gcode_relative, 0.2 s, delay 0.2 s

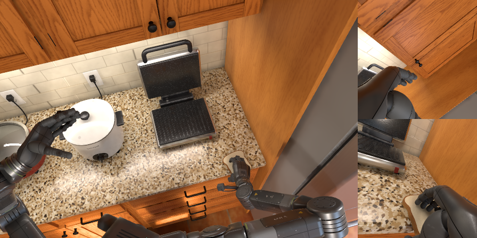R 333 -403 16, 37 13 -92, 86 -41 29, 65, tips 15 7 124, 21 87 126, 4 87 125, -13 87 122, -28 89 109. L 319 73 642, -18 -98 8, -98 18 -11, 96, tips 15 12 123, 21 -106 124, 4 -106 125, -13 -107 122, -28 -104 102. Camera -79 -167 1232, 52 -5 -85, -23 -97 -9

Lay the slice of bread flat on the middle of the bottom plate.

T1 G91 G1 X-1.7 Y-0.6 Z-4.6 A-4.9 B-5.5 C-1.0 S64.8
